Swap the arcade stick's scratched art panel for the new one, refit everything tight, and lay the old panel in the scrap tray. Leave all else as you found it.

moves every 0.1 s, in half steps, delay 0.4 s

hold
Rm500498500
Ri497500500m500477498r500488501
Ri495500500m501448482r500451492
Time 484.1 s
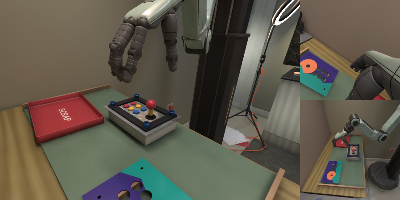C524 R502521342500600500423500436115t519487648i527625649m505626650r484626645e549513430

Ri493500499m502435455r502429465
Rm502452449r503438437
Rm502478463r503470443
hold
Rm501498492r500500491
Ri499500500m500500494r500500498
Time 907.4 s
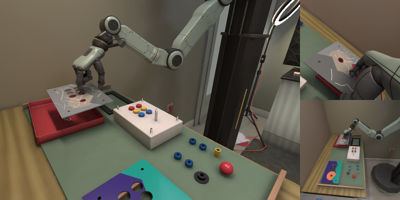C524 R439559410503600502426504433032t519522649i519590650m508554576r487551567e525534468

R478524503
R490522500t501525495
R496520500
R498518500
R500514500
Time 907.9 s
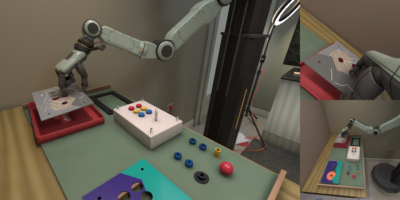C524 R423565413505600503426505433032t519522649i519590650m508554576r487551567e516526469

R502508500
hold
hold
hold
R500504498500502500500
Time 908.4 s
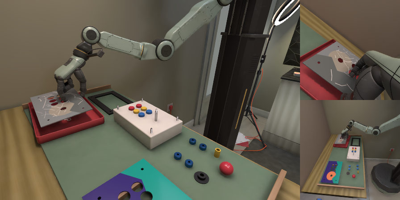C524 R422570414504600503426505433032t518522648i519590650m508554576r487551567e517527469

R498512498
R498520498
R500524500
R500526500500502502500
R500526498
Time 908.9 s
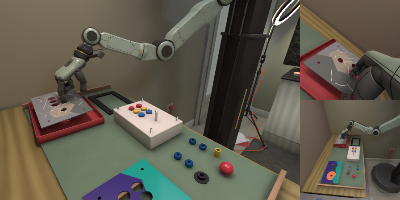C524 R422572413504600503426505433032t518522648i519590650m508554576r487551567e517527469

R502524498500502500500
R500520500
R500514502
R500508502
R500504500
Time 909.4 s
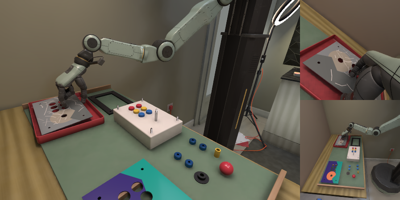C524 R421578413504600503425505434032t518522648i519590650m508554576r487551567e517528469

hold
hold
R500502500t502519496i503481496
Rt501507499i501493499
Rt500499500i500501500
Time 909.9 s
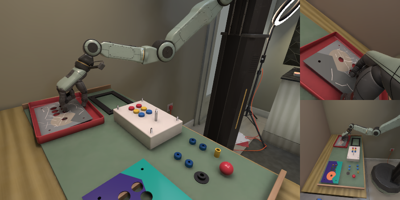C524 R421581413504600503425505435032t518522648i519590650m508554576r487551567e518528469

hold
Ri500501500
Rt500500499i500501500
Rt500498500i500503500
R500500500t500495500i500507500m500499504r500499504
Rt501495500i500507500m500500507r500497507
Rt501497500i500506500m500500507r500498509
Rt501500500i501504500m500500507r500499507
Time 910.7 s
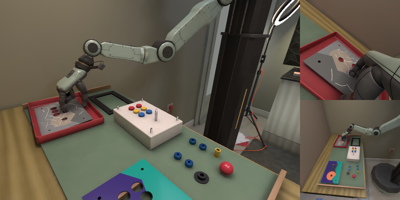C524 R421582413504600503425505435035t518519648i519592650m508554576r487551567e518528469

R500498500m500499506r500500505
R500494500m500499505r500500503
R500482500i500498500m500499503
R502470500r500500501
R506466494i499497500m500500501
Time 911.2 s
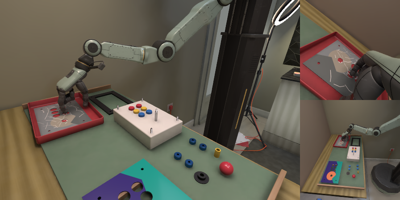C524 R421581413504600503425505435043t519515648i520600650m508553586r487549577e518528469

R513470485
R533474463500498500500i500499500
R554480442
R567488425500498500500
R573496419
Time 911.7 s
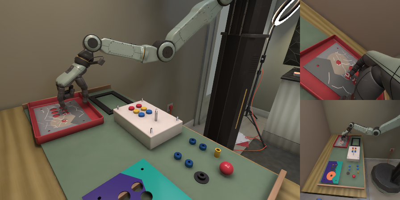C524 R423574411504600503425505435041t519515648i519598650m508552589r487549579e518528468

R577500417498496500500
R577500415498496502500
R575500417
R575500417500496500500
R575500417498496500500
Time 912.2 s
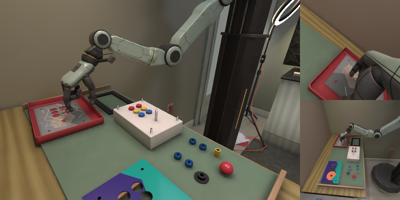C524 R439571394503600503426504433041t519515648i520597650m508552589r487549579e529534460

R575500417498496502500
R575500417498496502500
R575500417498496500500
R577500417498496500500
R577498417
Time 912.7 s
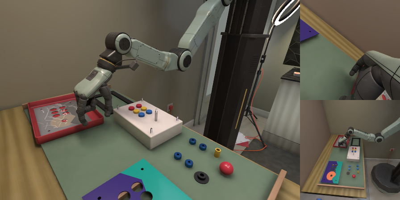C524 R463571368501600502428502431041t519515648i520597650m508552589r487549579e539536451

R575500417498498502500
R575500417498496502500
R577500417498496500500
R575498417498496500500
R575500417498498502500
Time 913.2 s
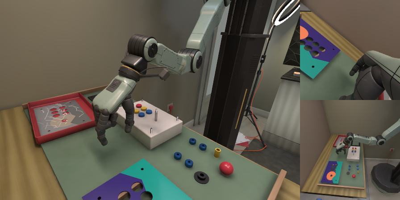C524 R482571347500600501430501429041t519515648i520597650m508552589r487549579e548533439

R573502421498498502500
R564508434
R548512448498498500500
R527514471
R512512488
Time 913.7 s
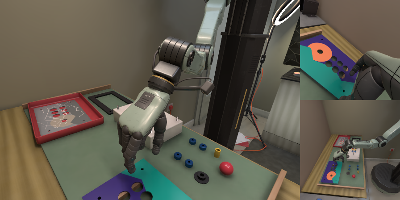C524 R504572324499600500432499427041t519515648i520597650m508552589r487549579e557525426

R504514496498500500500
R500510500
hold
hold
hold
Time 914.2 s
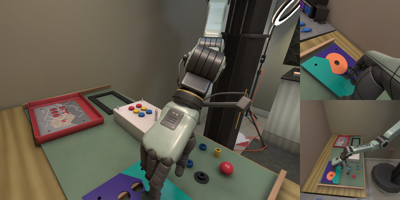C524 R513575314499600499433499426041t519515648i520597650m508552589r487549579e560520421

R500510498
R502518496
R502518498
R500516498
R500512500
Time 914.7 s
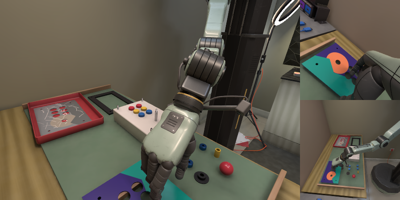C524 R513576314499600499433498426041t519515648i520597650m508552589r487549579e560520421

R500508500
R500506500
R500504500
hold
hold
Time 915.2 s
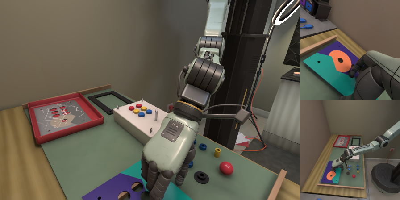C524 R513581313499600499433498426041t519515648i520597650m508552589r487549579e560519421

hold
Rt500503500i500497500
R502500500t500505500i500495500
Ri500495500
Rt500504500i500495500
Rt500499500i500495500
Rt500499500i500499500
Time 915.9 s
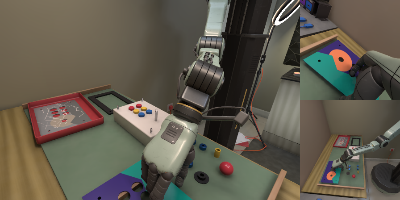C524 R513582313499600499433498426039t519516648i520596650m508552589r487549579e560519421

Rt501509499i501492499m500500499r500500499
Rt501520497i502483497m500499496r500500496
Rt502526495i503475494
Rm500500496r500500496
Rt502526495i504474494m500500496r500500497
Rm500500496r500500497
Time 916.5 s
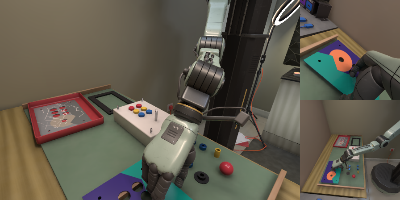C524 R513582313499600499433498426032t520520648i520590650m508552588r487549578e560519421

Rm500500496r500501497
Rm500500496r500501497
hold
Rm500500497r500501497
R500496500
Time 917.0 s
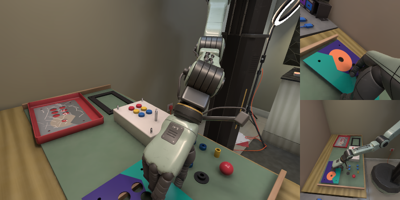C524 R513582313499600499433498426031t520521648i520589650m508552581r487549572e560519421

R500492500m500501498r500501498
R500488500
R500484500
R500476500m500501499r500501499
R500468500
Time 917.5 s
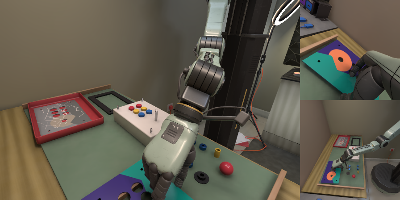C524 R513581313499600499433498426031t520521648i520589650m508553577r487551568e560519421

R500478500
hold
hold
R500498500
R500494500
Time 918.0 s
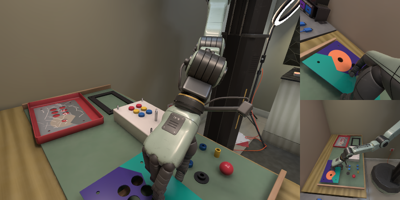C524 R513576313499600499433498426032t519521648i520589650m508554576r487552567e560519421

R500484502
R500472502
R500458504
R498446508500502498500
R499442522
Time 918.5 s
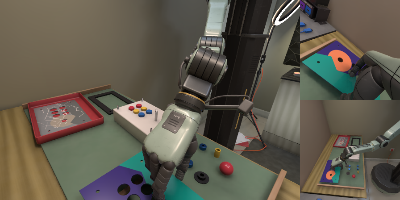C524 R513574313499600499433498426032t519521648i520589650m508554576r487552567e560519421

R497442538
R498454556502502498500
R497466570502502496500
R495482582502502496500
R493492586502502496500
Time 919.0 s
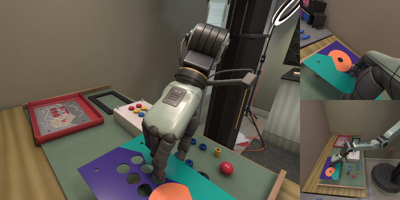C524 R513559320500600498432499427032t519521648i520589650m508554576r487552567e560523423

R493498588504502496500
R493498590504502496500
R495498590
R495498590504502496500
R495498588
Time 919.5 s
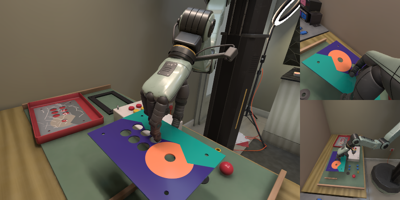C524 R511555343503600500430502428032t519521648i520589650m508554576r487552567e559535436

R493496590502502496500
R493498590502502496500
R495498590504502496500
R495498590504502496500
R495498588502502496500
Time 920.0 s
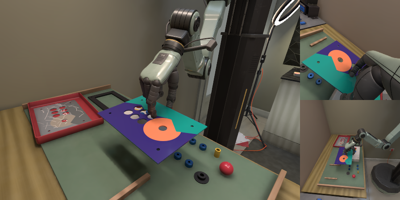C524 R510554365506600500429504430032t519521648i520589650m508554576r487552567e560546450

R493502584
R495504576502502498500
R496508552t504526495
R499510526
R500512508
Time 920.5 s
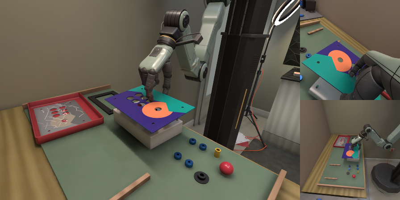C524 R509554389508600501428507431032t519521648i520589650m508554576r487552567e561552464

R500514502502500500500
R500520500
R500526500
R500524500500500500500
R500518500
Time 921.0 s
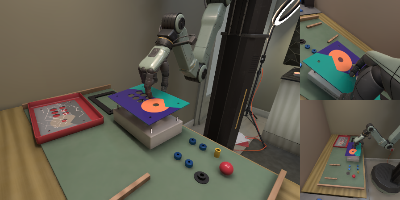C524 R508557397509600502428508432032t521521649i520589650m508554576r487552567e563555469

R500510500
hold
hold
R500502500500496500500
R502506502500494500500
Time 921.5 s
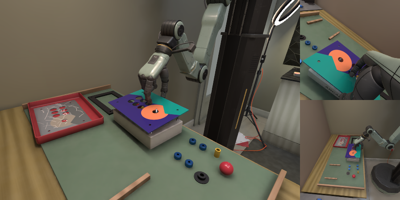C524 R508563397510599503428509432032t521521649i520589650m508554576r487552567e565556471

R502508502
R500510500
R500510500t501526495
R500508500
R500504500
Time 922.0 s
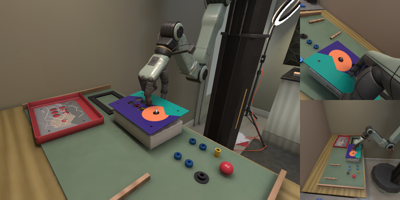C524 R508564397510599503429509430032t521521649i520589650m508554576r487552567e565556472

hold
R500500502
hold
R500498500
R498498496506500496500
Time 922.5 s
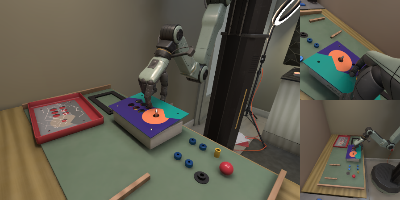C524 R508566397510599503429509430032t520521649i520589650m508554576r487552567e566557473

R498496494512498494500
R498496496512498494500
R498496496510500494500
R498496498506500496500
hold
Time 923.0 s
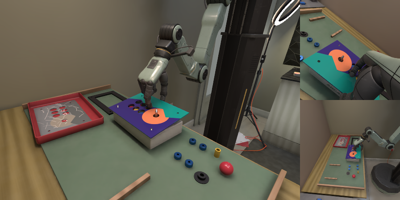C524 R508566397513599509430516430032t520521649i520589650m508554576r487552567e563555470

hold
R500498500
hold
hold
R500502500498500502500t501519497i501481497
R500504500496500506500t501514498i501486498
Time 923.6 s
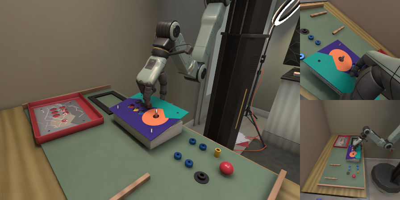C524 R508565397515598513431520431032t520521649i520589650m508554576r487552567e561554467

R500504500492500510500t500511499i500489499
R502504502490500512500t500509499i501492499
R504504504487500517500t500508499i501494499
R504506506485500519500t500507499i501495499m500500501r500500501
R504508506483500519500t500506499i501496499m500500502r500499502
R506508504483500519500t500505499i500498500m500499503r500499503
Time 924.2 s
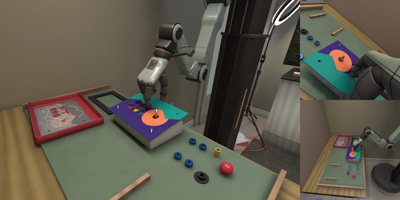C524 R508566396509599508430512430033t520520649i519589650m508554576r487552567e565556471

R504508504487500519500i500499500m500499503r500499503
R504510502489500514500t500503500m500499503r500499503
R504508502490500510500m500500503r500499503
R502508504492500508500t499503500i500499500m500500503
R502506504494498508500r500499502
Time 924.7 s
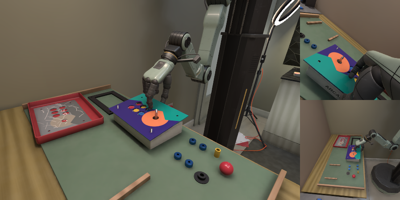C524 R509567397491599493430489430030t520521648i520587650m508553579r487551570e576560483

R504504502494500508500m500500502
R504506502490500510500
R504508502487500515500t500502500m500500502r500500501
R504510504485500519500t501500500i500503500m500500503r500499506
R504510506483500521500
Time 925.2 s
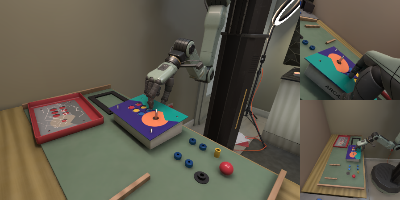C524 R509569398481597484432476431028t519523648i520586650m508553583r487549574e582562491

R504510506487500517500m500500503
Rm500500504
R500502500498500502500t500501500
Rt499501500
hold
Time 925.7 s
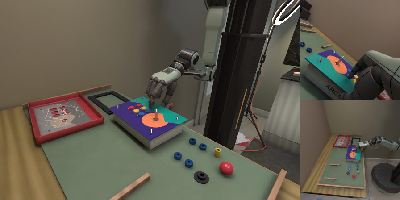C524 R510571398467590472437457435030t520522649i520589650m508552587r487548580e590562503

hold
R506500504496500504500
R514502509492500510500
R514502511492500508500
hold
hold
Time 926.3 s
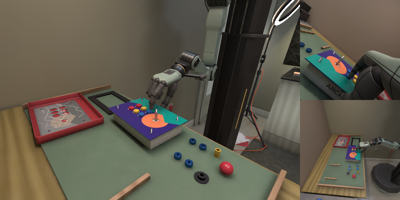C524 R510571398466590471437456436030t519522649i520590650m508552589r487548580e592562505

hold
hold
hold
R500498500504500496500t500497500i500503500
R498496498508500494500t500496500i500504500
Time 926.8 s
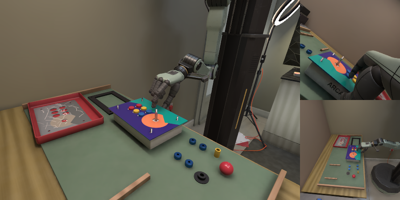C524 R512571400462587468439450438029t519523649i520590650m508552589r487548580e594562509

R498486498506500494500
R500474498504500494500
R498460498508500492500
R498452498512500488500
R498450496513498485500
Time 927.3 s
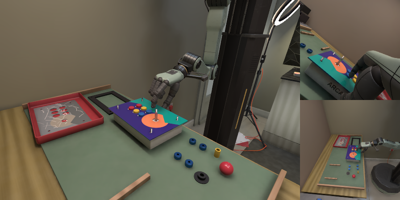C524 R512570399465589471438455436034t519520649i520593650m508552590r487548580e593562506

R498456496511498486500
R498474500508500492500
hold
hold
R500500500
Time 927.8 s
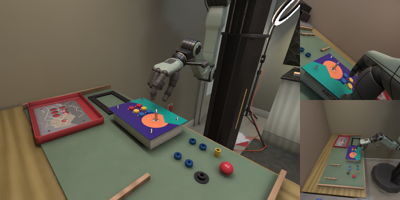C524 R512559399474594478434466432035t519519649i520593650m508553590r487548580e583562493

hold
Rt500496501i499505501
Rt500487502i499515502
Rt500476501i500522501
Rt501473498i501525498
